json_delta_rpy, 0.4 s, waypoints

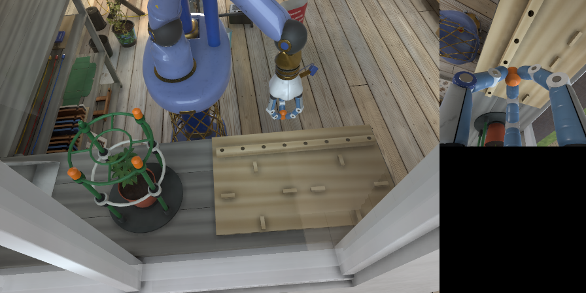R 372 344 190, 8 3 -100, 100 -4 7, 15, tips 0 -16 146, 14 8 146, -13 7 145. Base. Camera 918 180 887, -54 -3 -84, 5 100 -7

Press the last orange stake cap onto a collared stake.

{"arm": {"position": {"x": 19.8, "y": -131.3, "z": 65.0}, "rotation": {"roll": -0.7, "pitch": 0.6, "yaw": -1.9}, "grip": 0.00, "thumb": {"thumb_x": 0.0, "thumb_y": 12.9, "thumb_z": -6.1}, "index": {"index_x": -15.5, "index_y": -10.5, "index_z": -9.5}, "middle": {"middle_x": 14.8, "middle_y": -7.9, "middle_z": -8.8}}, "base": {"forward": 0.0, "left": -0.2, "turn_left": 0.0}}
